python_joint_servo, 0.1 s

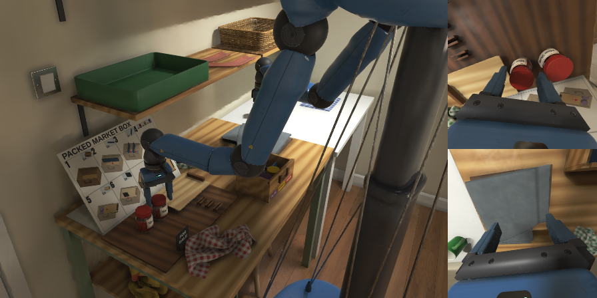R joints 7 26 78 0 -103 -26, 584 -281 177, 0 0 -100, -33 94 0, 94. L joints 19 11 83 0 -94 -35, 481 356 88, 0 0 -100, 27 96 0, 63. Torso joints 792. Base. Camera -367 870 815, 63 -61 -48, -69 -72 0
right.servo_j([0.129, 0.447, 1.353, 0.000, -1.799, -0.462])
right.gripper.move(0.094)
left.servo_j([0.338, 0.191, 1.449, 0.004, -1.641, -0.607])
left.gripper.move(0.063)
torso.move(0.792)
base.move(0.000, 0.000, 0.000)

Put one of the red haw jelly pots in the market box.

left.servo_j([0.338, 0.193, 1.431, 0.004, -1.625, -0.607])
left.gripper.move(0.066)
